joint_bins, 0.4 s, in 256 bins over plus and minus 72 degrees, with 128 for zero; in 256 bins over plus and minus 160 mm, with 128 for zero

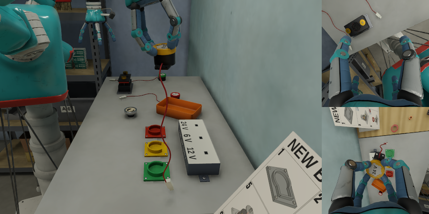R joints 108 121 -78 107 -81 103 78, 313 -585 354, 24 -19 -95, -31 91 -26, 33, tips 0 -21 121, 25 0 123, 0 25 122, -26 0 123. L joints 145 48 -109 127 -44 58 -8, 276 87 253, 0 0 -100, 0 -100 0, 126, tips 0 73 123, 73 0 123, 0 -73 123, -73 0 123. Torso joints 401. Base. Camera 145 -994 441, 34 83 -44, 93 -37 1

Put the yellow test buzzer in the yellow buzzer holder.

121 129 121 142 130 111 119 37 128 128 128 128 128 128 128 128 128 128 128 128 128 128 128 128 128 128 128 255 128 128 128 128 128 128 128 128 128 128 128 128 128 128 128 128
